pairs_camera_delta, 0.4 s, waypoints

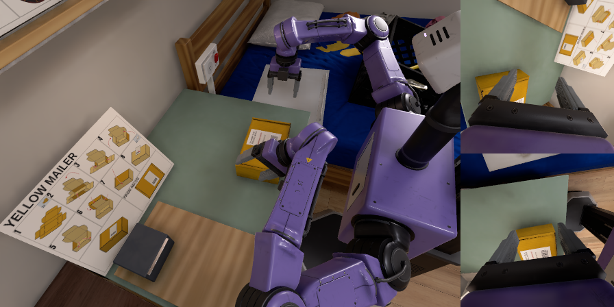R 192 -227 876, 10 60 79, 95 19 -26, 80. L 62 40 683, -59 29 75, -75 -55 -37, 80. Base. Camera 751, -10 -59 -80

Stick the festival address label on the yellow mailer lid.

R: position x=+1 y=-5 z=+1 rotation rx=+0.4 ry=+0.1 rz=-0.2 | L: position x=-1 y=+1 z=-1 rotation rx=-0.1 ry=-0.2 rz=-0.1 | base forward=+0 left=+0 turn_left=+0.0
